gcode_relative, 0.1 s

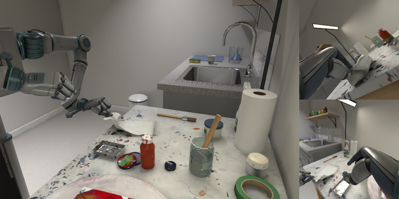R 415 79 270, -6 68 -73, 87 39 30, 9, tips 15 28 122, 15 67 123, 6 37 87, -9 32 78, -19 32 71. L 344 354 60, 75 24 -62, -61 -14 -78, 0, tips 13 -41 123, 18 -51 120, 7 -33 71, -8 -29 64, -17 -31 57. Camera 916 -322 476, -43 82 -37, 89 46 -2

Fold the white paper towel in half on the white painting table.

T2 G91 G1 X-0.9 Y-0.4 Z-0.5 A0.1 B-0.3 C0.2 S0.2
